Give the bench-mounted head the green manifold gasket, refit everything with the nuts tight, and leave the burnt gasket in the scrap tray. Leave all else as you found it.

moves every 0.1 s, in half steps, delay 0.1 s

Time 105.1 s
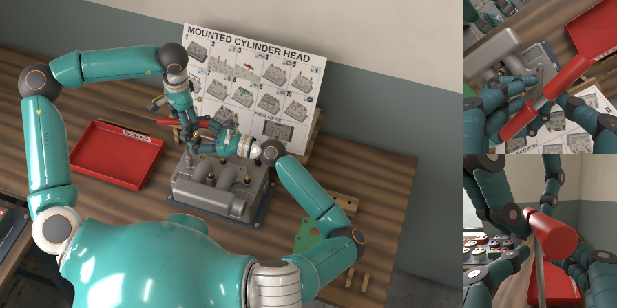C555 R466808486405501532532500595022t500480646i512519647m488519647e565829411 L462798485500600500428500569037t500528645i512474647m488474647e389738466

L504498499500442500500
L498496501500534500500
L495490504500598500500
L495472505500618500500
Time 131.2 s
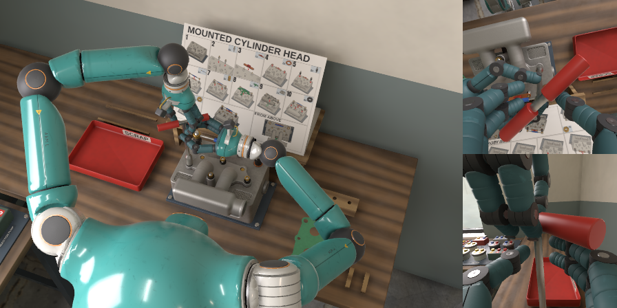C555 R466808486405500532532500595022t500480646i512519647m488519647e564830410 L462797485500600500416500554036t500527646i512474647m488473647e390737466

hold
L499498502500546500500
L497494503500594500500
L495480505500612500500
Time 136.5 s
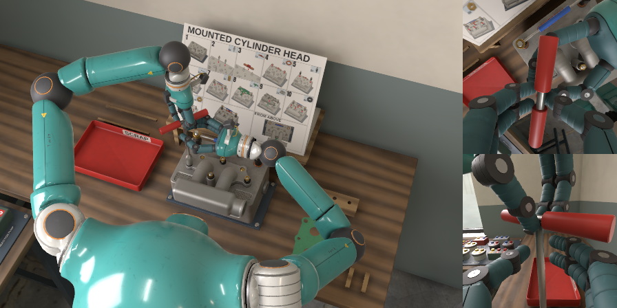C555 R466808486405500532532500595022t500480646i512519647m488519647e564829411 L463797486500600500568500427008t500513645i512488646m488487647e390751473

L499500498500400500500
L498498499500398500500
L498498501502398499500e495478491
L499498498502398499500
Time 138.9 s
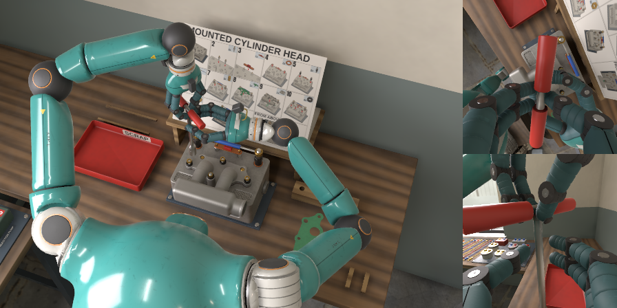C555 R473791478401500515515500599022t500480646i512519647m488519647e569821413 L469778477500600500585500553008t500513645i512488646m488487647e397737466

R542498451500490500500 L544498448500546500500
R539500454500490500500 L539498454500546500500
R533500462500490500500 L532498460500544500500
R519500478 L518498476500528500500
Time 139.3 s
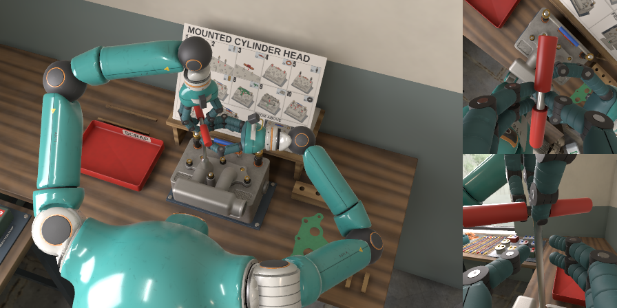C555 R481790468400500508508500600022t500480646i512519647m488519647e574823405 L478778467500600500598500521008t500513645i512488646m488487647e405737466

hold
hold
hold
R500500500
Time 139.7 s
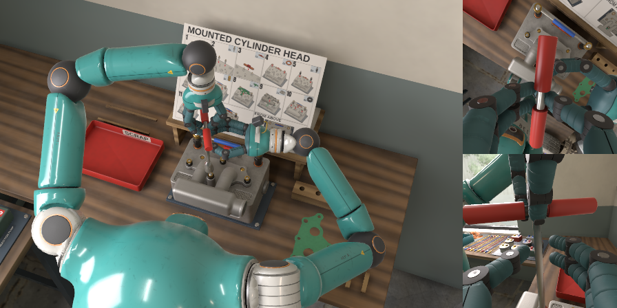C555 R482790467400500507507500600022t500480646i512519647m488519647e574823405 L479778466500600500599500517008t500513645i512488646m488487647e406737467

hold
L504500499500496500500e503492495
R499498498 L508500500500492500500
L508500500500492500500
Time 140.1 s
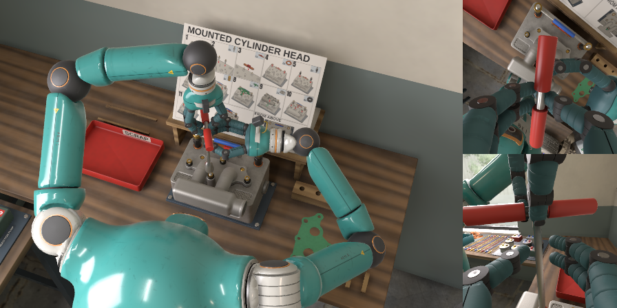C555 R482790467400500507507500600022t500480646i512519647m488519647e574823405 L480778466500600500598500520008t500513645i512488646m488487647e407736466

hold
L500500500500498500500
hold
hold
hold
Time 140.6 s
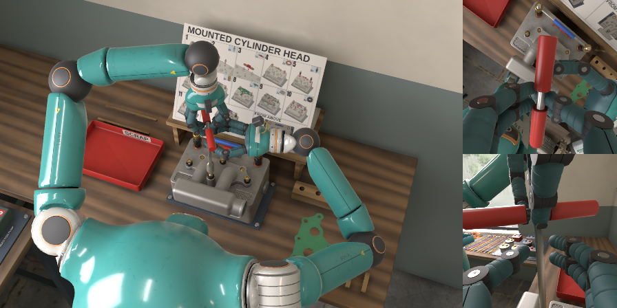C555 R482790467400500507507500600022t500480646i512519647m488519647e574823405 L480778466500600500598500522008t500513645i512488646m488487647e407736466

R502508499 L500506500
R504516499 L500514500
R502520499 L500518500
R500520500 L500516500
R500516500 L500514500
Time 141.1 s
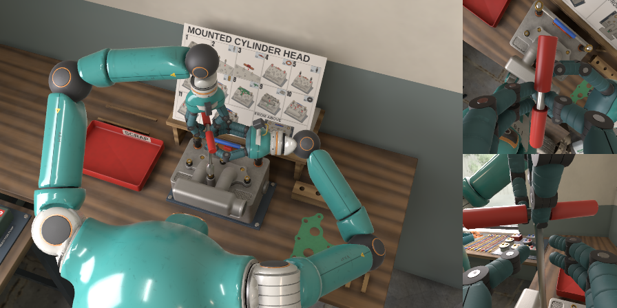C555 R482793467400500507507500600022t500480646i512519647m488519647e574825403 L480781466500600500598500522008t500513645i512488646m488487647e407737467

R500510500 L500510500
L500508500
L500506500
L500506500
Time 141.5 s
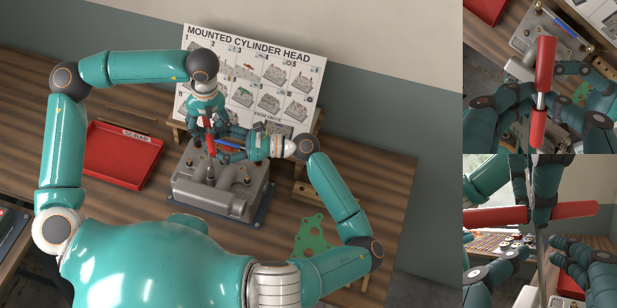C555 R482795467400500507507500600022t500480646i512519647m488519647e574825403 L480784466500600500598500522008t500513645i512488646m488487647e406738467

L499504498
L499502498
L500500500
hold
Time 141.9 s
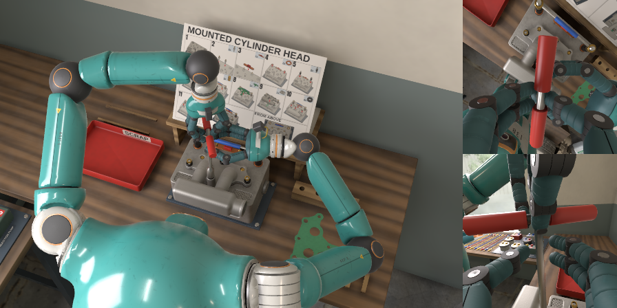C555 R482795467400500507507500600022t500480646i512519647m488519647e574825403 L480785466500600500598500522008t500513645i512488646m488487647e406739468

hold
L500500500t500489496i500509497m500510496
Lt500496499i500503499m500504499
Lt500501500i500499500m500499500
Lt500502500i500498500m500498500
Lt500503500i500497500m500497500
Lt500504500i500496500m500496500
Lt500512500i500488500m500489500
hold
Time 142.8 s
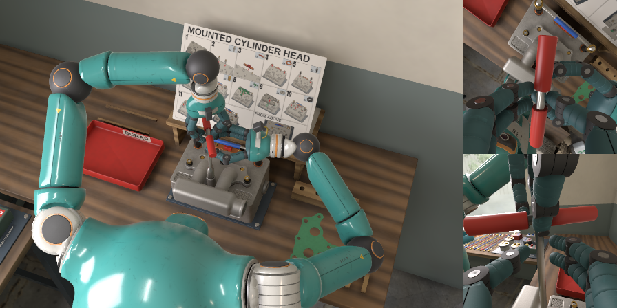C555 R482795467400500507507500600022t500480646i512519647m488519647e574825403 L480785466500600500598500522020t500519646i512483646m488481647e406739468

hold
hold
hold
hold
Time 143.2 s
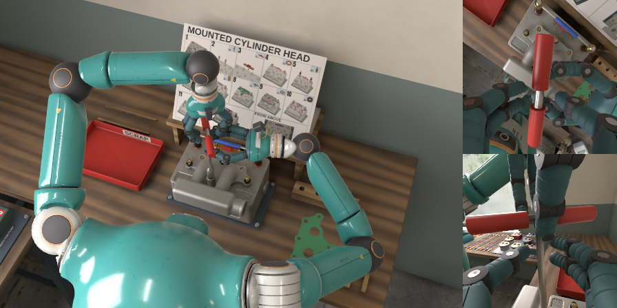C555 R482795467400500507507500600022t500480646i512519647m488519647e574825403 L480785466500600500598500522036t500527646i512475647m488474647e406739468

L498498501500496500500
L493498504500472500500
L490498507500444500500
L491498505500420500500
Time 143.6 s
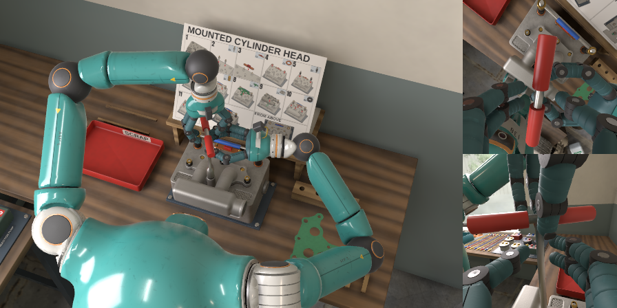C555 R482795467400500507507500600022t500480646i512519647m488519647e574825403 L479785467500600500593500536036t500527646i512474647m488474647e405737467

L494498500499406498500
L497500497499398498500e493472483
L498500494500398500500
L498500494500398500500
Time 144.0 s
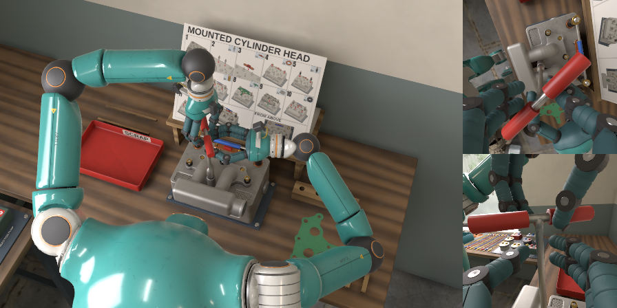C555 R482795467400500507507500600022t500480646i512519647m488519647e574826403 L478785467500600500548500588037t500528646i512474647m488474647e403732464

L498500494500398500500
L499500496500398500500
L501500496500398500500m500501499
L503500495500396500500e504468476
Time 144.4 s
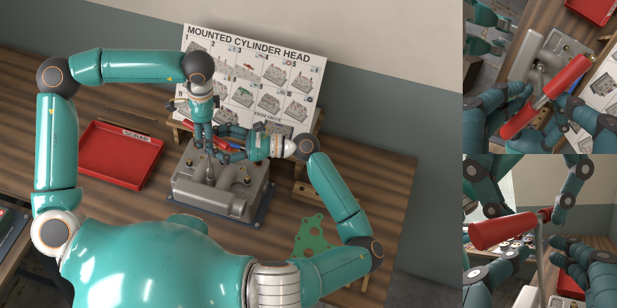C555 R482795467400500507507500600022t500480646i512519647m488519647e574826403 L478785466500600500475500597037t500528646i512474647m488473647e403727460

L503500495500398500500t500499499
L503498495500398500500
L503500497500412500500
L500498500502488499500t500499500
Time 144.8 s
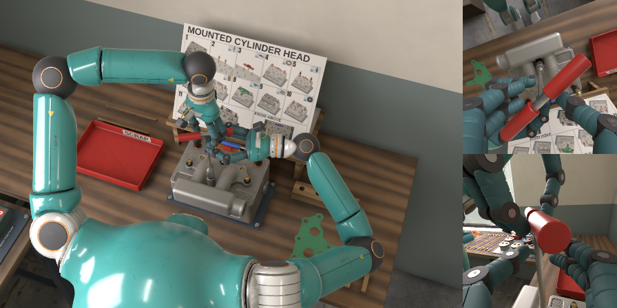C555 R482795467400500507507500600022t500480646i512519647m488519647e574826403 L478785465500600500415500553036t500527645i512474647m488474646e404721455

L497494503500572500500
L495480505500614500500
L498468507500620500500
L499468504500620500500t500501500e500518515
